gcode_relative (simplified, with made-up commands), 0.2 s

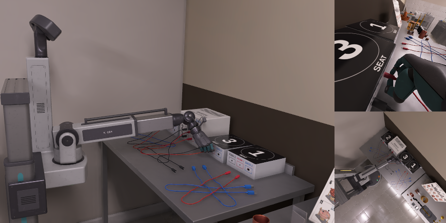R 801 -177 31, 41 5 -91, 1 -100 -5, 0, tips 15 35 105, 19 60 104, 7 32 69, -8 29 64, -17 31 56. Base. Camera -128 -1646 683, 40 89 -24, 92 -40 3

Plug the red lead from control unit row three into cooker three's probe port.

G91 G1 X0.0 Y0.0 Z0.0 A0.0 B0.0 C0.0 S1.6
M100 (thumb) 0.7 -6.4 -0.1
M100 (index) -1.2 5.6 1.0
M100 (middle) 0.0 0.0 2.6
M100 (ring) -0.1 0.0 1.9
M100 (little) 0.2 -0.1 2.7
